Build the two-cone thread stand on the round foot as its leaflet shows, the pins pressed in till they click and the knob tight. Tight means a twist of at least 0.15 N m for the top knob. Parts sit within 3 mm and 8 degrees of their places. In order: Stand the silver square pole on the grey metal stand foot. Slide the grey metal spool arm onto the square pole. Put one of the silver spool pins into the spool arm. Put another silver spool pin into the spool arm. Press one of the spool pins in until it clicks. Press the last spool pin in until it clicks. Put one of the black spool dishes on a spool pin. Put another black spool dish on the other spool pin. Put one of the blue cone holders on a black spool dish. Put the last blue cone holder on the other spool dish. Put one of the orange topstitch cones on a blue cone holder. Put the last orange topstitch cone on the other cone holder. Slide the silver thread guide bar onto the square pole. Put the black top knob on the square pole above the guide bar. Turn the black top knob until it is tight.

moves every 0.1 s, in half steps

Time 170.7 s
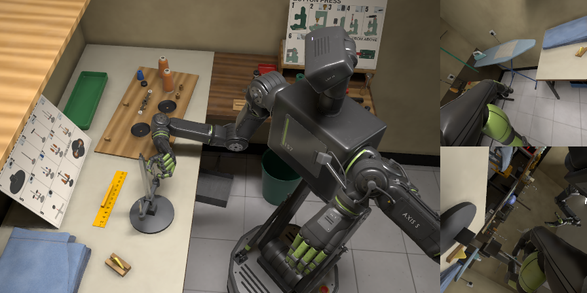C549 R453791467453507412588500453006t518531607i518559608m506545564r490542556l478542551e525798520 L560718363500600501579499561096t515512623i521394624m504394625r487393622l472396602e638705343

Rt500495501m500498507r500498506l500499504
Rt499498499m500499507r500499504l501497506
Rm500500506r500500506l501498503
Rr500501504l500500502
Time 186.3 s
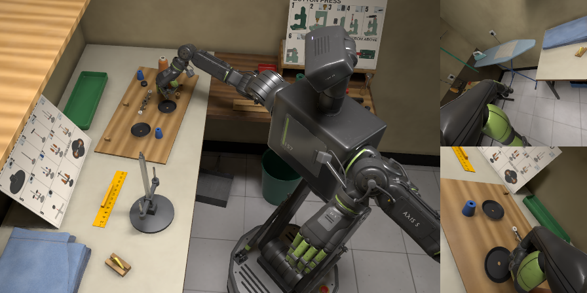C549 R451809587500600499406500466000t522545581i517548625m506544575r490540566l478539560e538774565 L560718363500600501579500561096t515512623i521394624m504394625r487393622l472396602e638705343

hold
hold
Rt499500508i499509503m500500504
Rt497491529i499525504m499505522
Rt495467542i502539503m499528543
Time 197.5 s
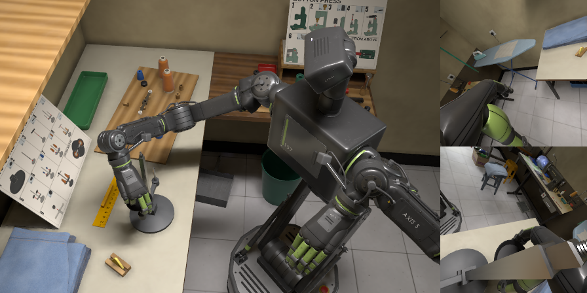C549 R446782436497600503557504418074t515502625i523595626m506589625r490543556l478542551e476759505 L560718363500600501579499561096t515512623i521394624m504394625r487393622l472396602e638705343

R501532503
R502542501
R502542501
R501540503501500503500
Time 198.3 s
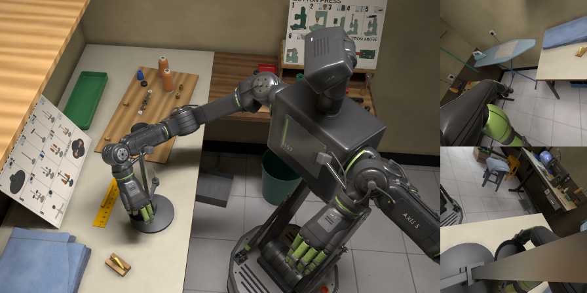C549 R446797437497600504556505418075t515502625i523595626m506589626r490543556l478542551e479764507 L560718363500600501579499561096t515512623i521394624m504394625r487393622l472396602e638705343

R502502501t500499500i500501500m500501500
Rt500497500i500504500m500503500
Rt500495500i500505500m500505500
Rt500492500i500506499m500512500r500498504l500499501
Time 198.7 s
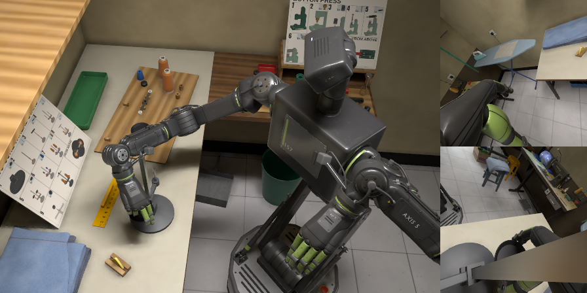C549 R446797436497600504556505418082t515499624i523599626m506592626r490543556l478542551e479764506 L560718363500600501579499561096t515512623i521394624m504394625r487393622l472396602e638705343

Ri500501500m500509500l501498505
Rr500498507l500499504
Ri501500500r500500504l500499503
Rr500500504l500500502
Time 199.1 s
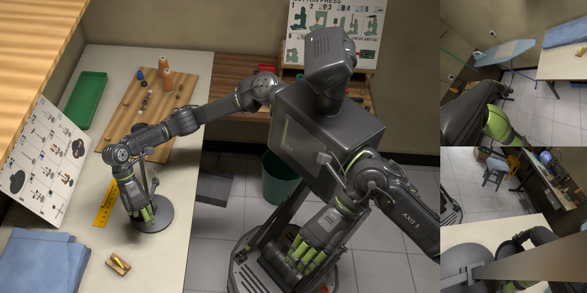C549 R446797437497600504556505418093t515492624i524600626m506601626r490541563l478540556e479764507 L560718363500600501579499561096t515512623i521394624m504394625r487393622l472396602e638705343

Rr500500502
Rr500500502l501500502
Ri500501499r500500502
R501494503l500500502
R502474501r500499501
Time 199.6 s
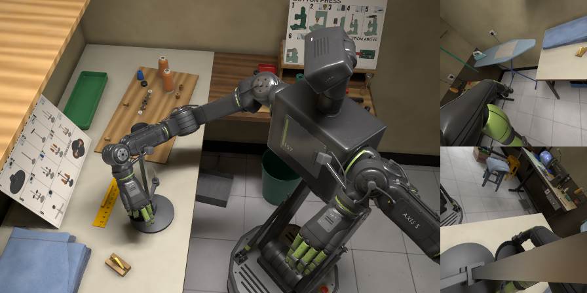C549 R446797437497600504556505418092t515492624i524598627m506601626r490541566l479540558e479764507 L560718363500600501579499561096t515512623i521394624m504394625r487393622l472396602e638705343

R502450501i500503499
R502424501l501499501e482466496
R497408497500502500500
R481408485498510499500
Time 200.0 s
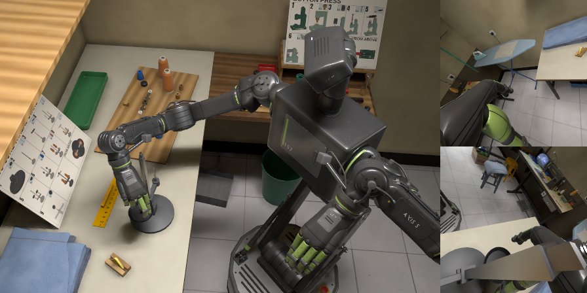C549 R445780436496600504555505417092t515492624i524598627m506601626r490540566l479539560e475758506 L560718363500600501579499561096t515512623i521394624m504394625r487393622l472396602e638705343

R461418474498520499500t500497499i500507498m500504500
R447438472500528500500
R444464483500534500500t500497499
R456490520499536502500
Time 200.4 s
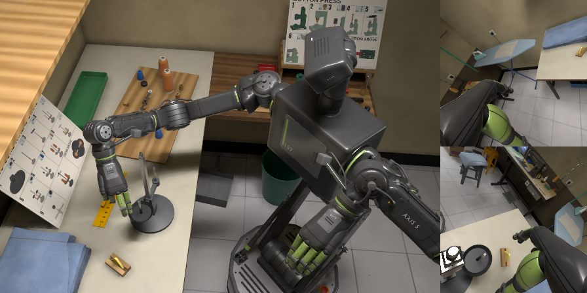C549 R434769431498600504535504407096t515489623i524604625m506605626r490540566l479539560e472749498 L560718362500600501579499561096t515512623i521394624m504394625r487393622l472396602e638705343

R473508560497536501500
R488522589497534501500
R496530601497530501500
R498532602497530501500
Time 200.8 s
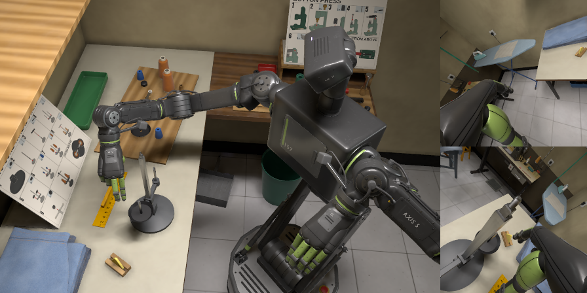C549 R431773447498600503514503401096t515489623i524605625m506605626r490540566l479539560e475755515 L560718363500600501579499561096t515512623i521394624m504394625r487393622l472396602e638705344

R498532602500530500500
R498532602500530500500
R500532601498530499500
R499532603500532500500
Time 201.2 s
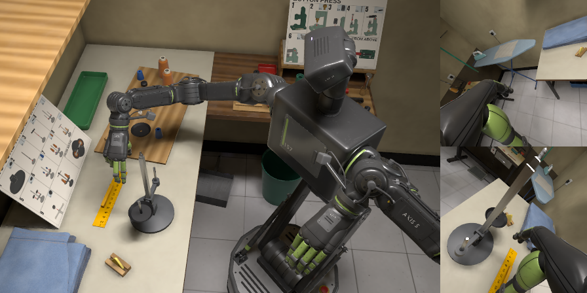C549 R430782472499600502488502401096t515489623i524605625m506605626r490540566l479539560e483757537 L560718363500600501579499561096t515512623i521394624m504394625r487393622l472396602e638705343

R499532605500532500500
R499534603500530500500
R500532601500530500500
R500532601500530500500
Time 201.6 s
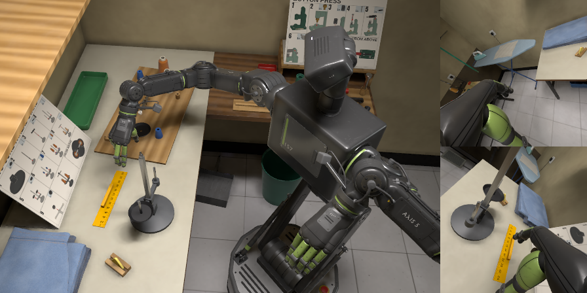C549 R429788491499600502467501405096t515489623i524605625m506605626r490540566l479539560e495754556 L560718363500600501579499561096t515512623i521394624m504394625r487393622l472396602e638705343

R502532602500530500500
R501534604500530500500
R501534604500530500500
R501534604500532500500
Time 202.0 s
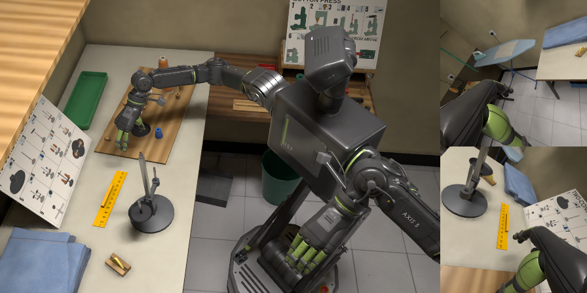C549 R428796516499600500444500417096t515489623i524605625m506605626r490540566l479539560e507756564 L560718363500600501579499561096t515512623i521394624m504394625r487393622l472396602e638705343

R502534602501532498500
R503532600501530498500
R501532599502530501500
R501532595502528501500
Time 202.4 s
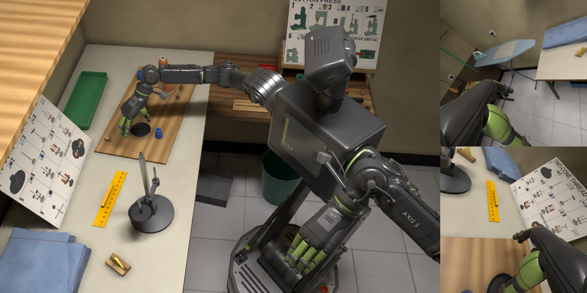C549 R427803535500600500429500430096t515489623i524605625m506605626r490540566l479539560e516762566 L560718363500600501579499561096t515512623i521394624m504394625r487393622l472396602e638705343

R501528586500526500500
R502520564500520500500
R503514543500514500500
R501506522
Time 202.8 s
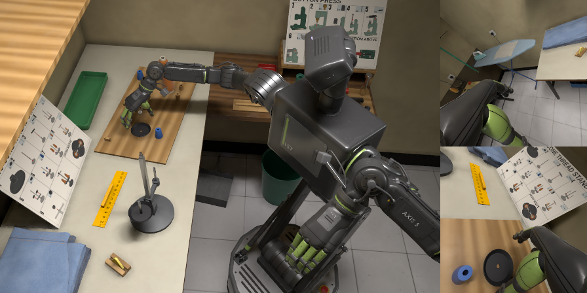C549 R427808551500600499418499443096t515489623i524605625m506605626r490540566l479539560e520764566 L560718363500600501579499561096t515512623i521394624m504394625r487393622l472396602e638705343

R502500505503502499500
R501496498
hold
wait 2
R502498496
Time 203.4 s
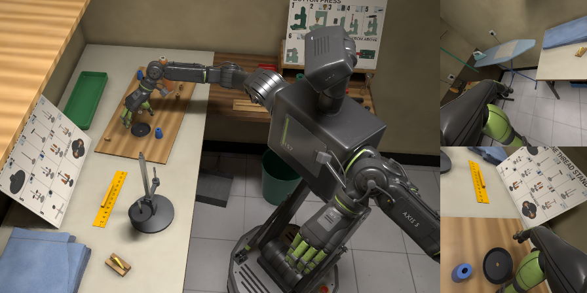C549 R427808551500600500418500443096t515489623i524605625m506605626r490540566l479539560e520763567 L560718363500600501579499561096t515512623i521394624m504394625r487393622l472396602e638705343

hold
R502496496
hold
R501498498
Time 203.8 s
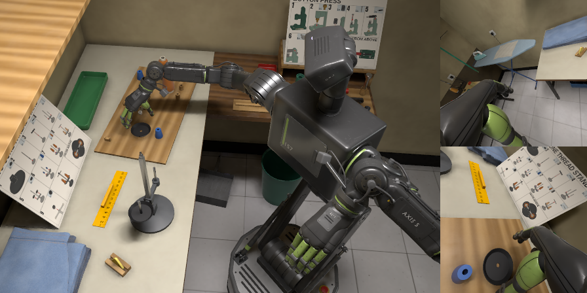C549 R427808551500600500418500443096t515489623i524605625m506605626r490540566l479539560e520764567 L560718363500600501579499561096t515512623i521394624m504394625r487393622l472396602e638705343

hold
R503508499
R504524500
R504540500
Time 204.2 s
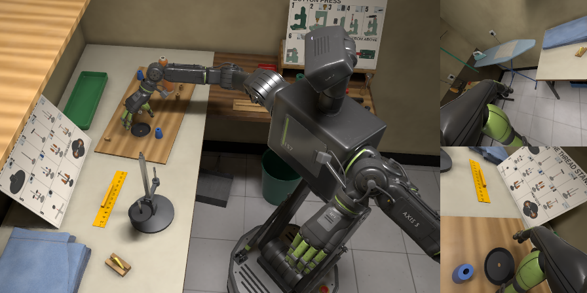C549 R427810551500600500418500443096t515489623i524605625m506605626r490540566l479539560e520765566 L560718363500600501579499561096t515512623i521394624m504394625r487393622l472396602e638705343

R502546501
R500544500499500502500
R503538499
R503524497
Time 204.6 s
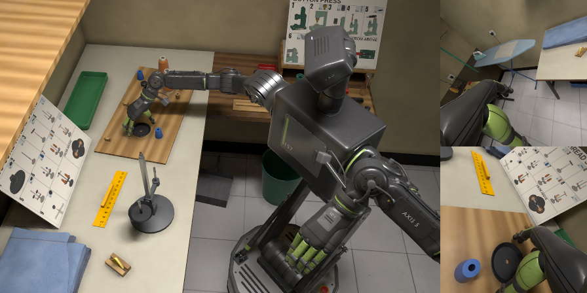C549 R427821551500600499418500443096t515489623i524605625m506605626r490540566l479539560e520768563 L560718363500600501579499561096t515512623i521394624m504394625r487393622l472396602e638705343

R503508499
hold
hold
Rt500509501i500495501m500496500
hold
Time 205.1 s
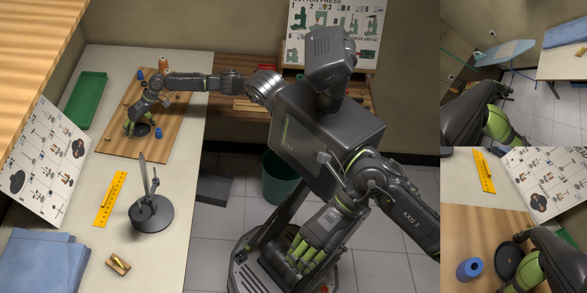C549 R427822551500600500418499443096t515491624i524603625m506604626r490540566l479539560e520769563 L560718363500600501579499561096t515512623i521394624m504394625r487393622l472396602e638705343

Rt500507501i500495500m500496500
Rt500505500i500496500m500496500
Rt500505500i500496500m500496500
Ri500496500m500496500
Rt500505500i500496500m500496500
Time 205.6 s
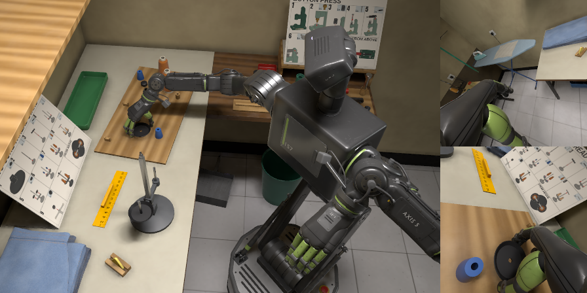C549 R427822551500600500418499443080t515501624i524595626m506597626r490540566l479539560e520769563 L560718363500600501579499561096t515512623i521394624m504394625r487393622l472396602e638705343

Rt500501500i500501500m500495500
Ri500502500
Rt500505501i500497501m500499500l500500499
Rt500511501i500494501m500498500r500500497l500500498
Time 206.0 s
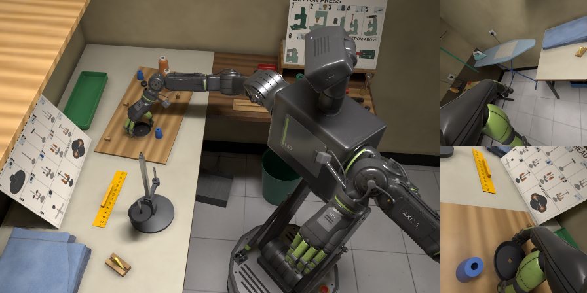C549 R427822551500600500418499443079t515501624i524595626m506595625r490540566l479539560e520769563 L560718363500600501579499561096t515512623i521394624m504394625r487393622l472396602e638705343

Rm500497500l501500497
Rm500496500r500500497
Rr500500497l501501497
Rr500500497
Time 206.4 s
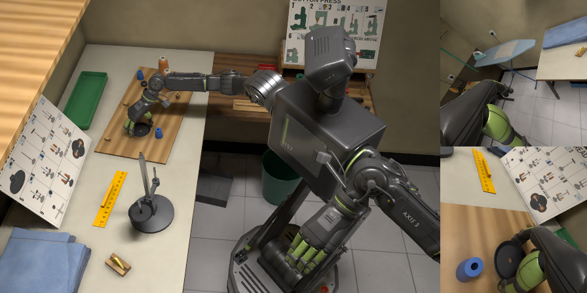C549 R427822551500600500418499443077t515503625i524595626m506595625r490540563l479539557e520769563 L560718363500600501579499561096t515512623i521394624m504394625r487393622l472396602e638705343

Rr500500497l500500498
Rr500500497l500500498
R501486498
R502464496r500501498l500501498
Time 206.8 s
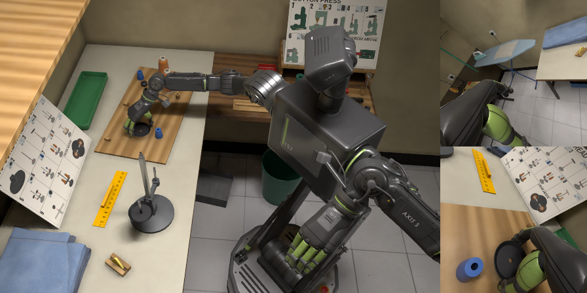C549 R427821551500600500418499443077t515503625i524595626m506595625r491540559l479540553e520769563 L560718363500600501579499561096t515512623i521394624m504394625r487393622l472396602e638705343

R503444484500502500500
R505432460500504500500
R507432437500504500500t501509500r499501499l500501499e506482516
R510438419500504500500
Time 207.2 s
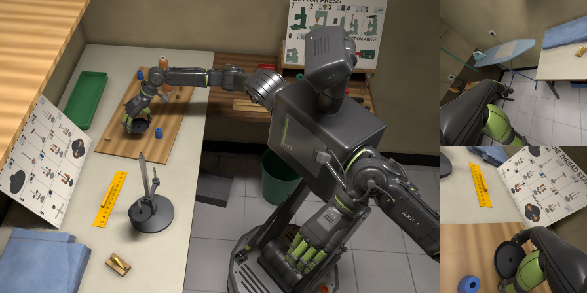C549 R428809543500600500417499445077t515503625i524595626m506595625r490541558l479541552e521765566 L560718363500600501579499561096t515512623i521394624m504394625r487393622l472396602e638705343

R512442411500506500500
R512442411499506502500i499495500r500501499l500501499
R512444411499506502500
R510444410
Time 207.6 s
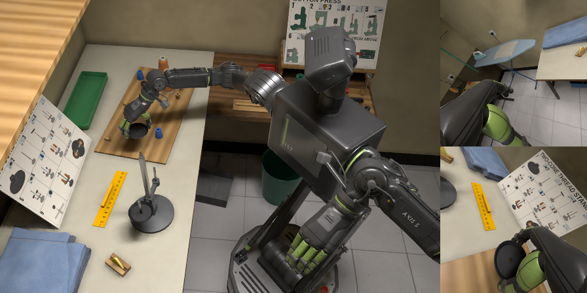C549 R430798526499600500415499448077t515503624i524595626m506595625r490542557l478542551e519763567 L560718363500600501579499561096t515512623i521394624m504394625r487393622l472396602e638705343

R510442410498504499500
R514444412498506499500
R518446412497508501500
R525448410497508501500e454458495
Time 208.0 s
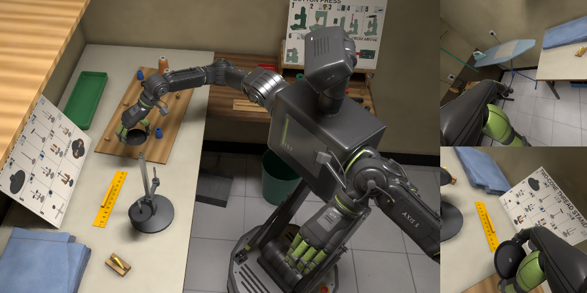C549 R434786507499600500413499451077t515503624i524595625m506595625r490542556l478542551e510758565 L560718363500600501579499561096t515512623i521394624m504394625r487393622l472396602e638705343

R533452414500508500500
R540452413500510500500
R541460424497510501500
R537470442497508501500
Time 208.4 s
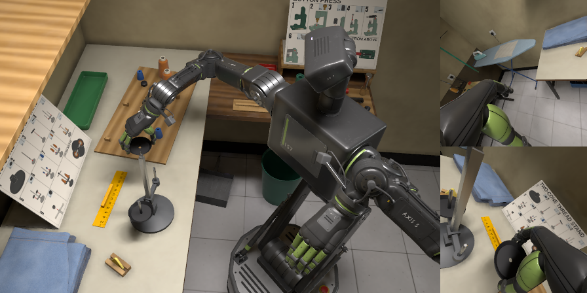C549 R442776486499600500409499458077t515503624i524595625m506595625r490542556l478542551e499745564 L560718363500600501579499561096t515512623i521394624m504394625r487393622l472396602e638705343

R533476451498506499500
R532478458498508499500
R537484453498510499500
R542490440498508499500
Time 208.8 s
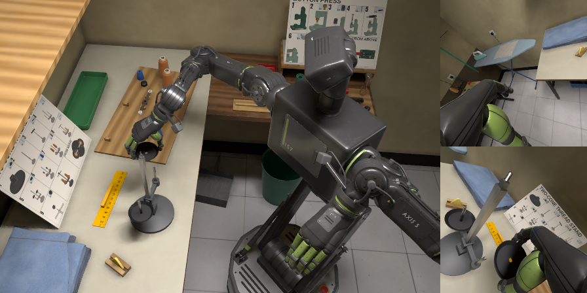C549 R450772477499600500406499465077t515503624i524595625m506595625r490542556l478542551e492741558 L560718363500600501579499561096t515512623i521394624m504394625r487393622l472396602e638705343

R533504451497506501500
R517524477
R507522494
R504508502
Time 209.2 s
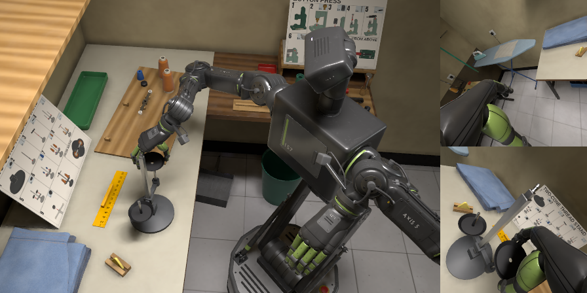C549 R454775470498600499405498467077t515503624i524595625m506595625r490542556l478542551e489750552 L560718363500600501579499561096t515512623i521394624m504394625r487393622l472396602e638705343

hold
hold
hold
hold
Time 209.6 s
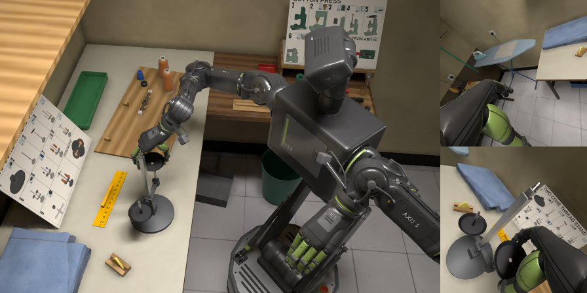C549 R454776470498600499406498467077t515503624i524595625m506595625r490542556l478542551e489750552 L560718363500600501579499561096t515512623i521394624m504394625r487393622l472396602e638705343

hold
R503498503
hold
hold
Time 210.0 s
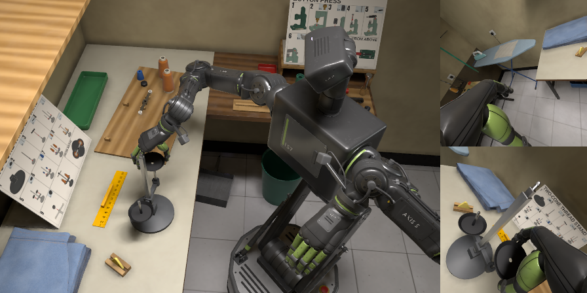C549 R454776471499600499406498467077t515503624i524595625m506595625r490542556l478542551e490750552 L560718363500600501579499561096t515512623i521394624m504394625r487393622l472396602e638705343

Rt499508500r500501499
hold
hold
R503502499
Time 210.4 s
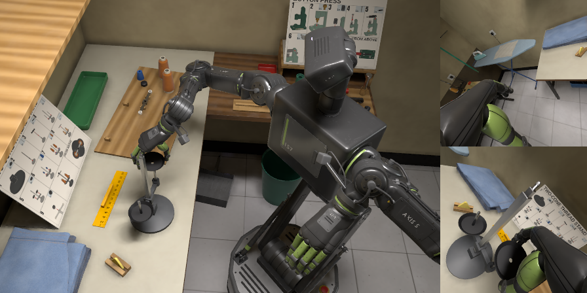C549 R454776471499600499406498467077t514503624i524595625m506595625r490543556l478542551e490750552 L560718363500600501579499561096t515512623i521394624m504394625r487393622l472396602e638705343

R506506496
R506508496
R506508496
R503508497t502508501
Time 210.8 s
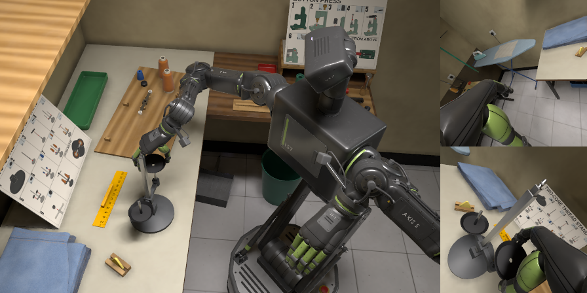C549 R455778470498600499406498467077t514503624i524595625m506595625r490543556l478542551e490751552 L560718363500600501579499561096t515512623i521394624m504394625r487393622l472396602e638705343

R503508499
R502508501
R504510502
R502510501
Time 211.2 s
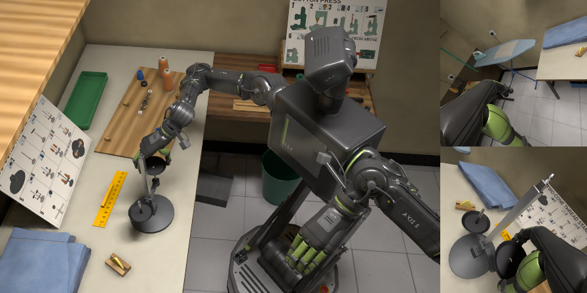C549 R455780469499600499406498467077t515503625i524594625m506595625r490543556l478542551e490752552 L560718363500600501579499561096t515512623i521394624m504394625r487393622l472396602e638705343

R502506501502500501500
hold
hold
R502514501
